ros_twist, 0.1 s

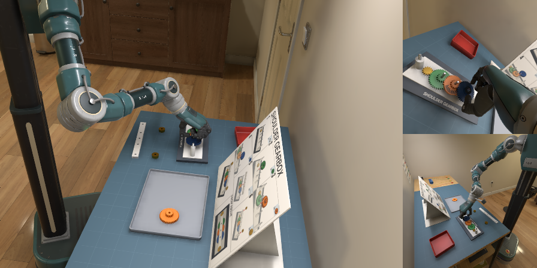R 452 -278 51, 0 0 -100, 94 -35 0, 17, tips 17 24 106, 17 70 107, 6 43 75, -10 40 66, -21 39 59. Base. Camera 85 -1275 801, 30 77 -57, 94 -32 7

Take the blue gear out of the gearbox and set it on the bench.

twist: {linear: {x: -0.002, y: 0.000, z: -0.031}, angular: {x: 0.00, y: 0.00, z: 0.00}}
gripper: {position: 0.017}
thumb: {thumb_x: 0.000, thumb_y: 0.000, thumb_z: 0.000}
index: {index_x: 0.000, index_y: 0.000, index_z: 0.000}
middle: {middle_x: 0.000, middle_y: 0.000, middle_z: 0.000}
ring: {ring_x: 0.000, ring_y: 0.000, ring_z: 0.000}
little: {little_x: 0.000, little_y: 0.000, little_z: 0.000}
cmd_vel: {linear: {x: 0.000, y: 0.000}, angular: {z: 0.00}}
